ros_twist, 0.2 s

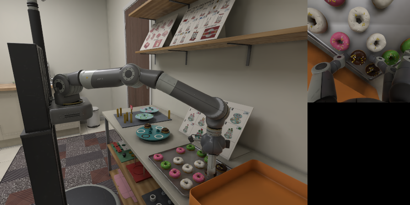R 566 -567 787, 0 0 -100, 73 68 0, 57, tips 0 -42 176, 30 125 157, 0 39 178, -30 125 157. Base. Camera 52 -991 1246, 46 85 -24, 88 -48 0

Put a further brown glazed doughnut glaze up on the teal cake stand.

twist: {linear: {x: 0.000, y: 0.000, z: 0.000}, angular: {x: 0.00, y: 0.00, z: 0.00}}
gripper: {position: 0.045}
thumb: {thumb_x: 0.000, thumb_y: 0.052, thumb_z: 0.000}
index: {index_x: 0.000, index_y: 0.000, index_z: 0.000}
middle: {middle_x: 0.000, middle_y: -0.027, middle_z: -0.001}
ring: {ring_x: 0.000, ring_y: 0.000, ring_z: 0.000}
cmd_vel: {linear: {x: 0.000, y: 0.000}, angular: {z: 0.00}}
